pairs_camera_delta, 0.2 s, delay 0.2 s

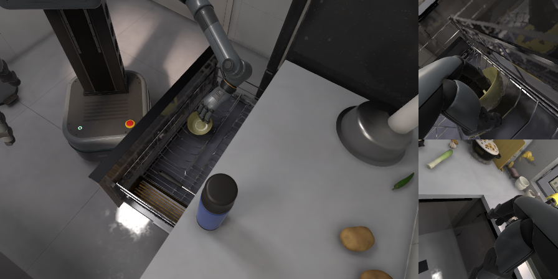R -335 -52 429, -9 48 87, 16 87 -46, 96, tips 17 -13 122, 29 106 124, 6 107 125, -18 107 121. L -8 -106 1053, -19 50 84, 69 -54 48, 30, tips 17 -23 124, 26 -70 124, 6 -70 125, -15 -70 121. Camera 937, 9 -48 -87

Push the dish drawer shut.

R: position x=+0 y=+0 z=+0 | L: position x=+1 y=-11 z=-25 grip=+1 thumb thumb_x=+0 thumb_y=+0 thumb_z=+0 index index_x=+0 index_y=+0 index_z=+0 middle middle_x=+0 middle_y=+0 middle_z=+0 ring ring_x=+0 ring_y=+0 ring_z=+0
